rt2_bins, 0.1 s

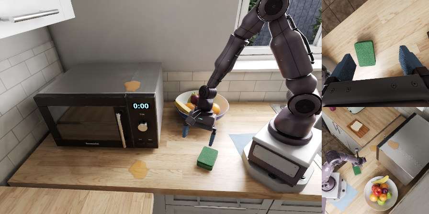R 230 209 134, -10 31 -94, 93 37 3, 94. Camera -85 643 624, 65 -53 -55, -65 -76 -4

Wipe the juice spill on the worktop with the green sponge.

0 121 122 115 130 131 125 0
